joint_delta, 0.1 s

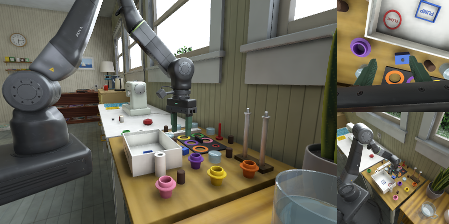R joints 23 41 95 -1 44 -22, 457 -239 109, -1 0 -100, 1 100 0, 62. Torso joints 450. Base. Camera 13 -668 298, 65 73 -19, 74 -67 -1

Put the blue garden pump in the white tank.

R467533477504488530500 B500500500
